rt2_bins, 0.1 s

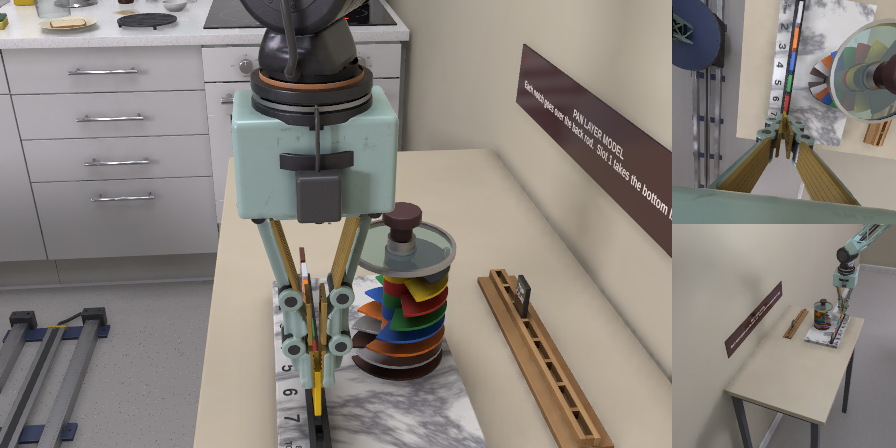R 780 -287 974, 0 0 -100, 100 6 0, 4. Base. Camera 779 -788 1377, 3 88 -47, 100 -4 0

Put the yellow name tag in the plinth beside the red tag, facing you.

0 128 128 126 128 128 128 255 128 128 128
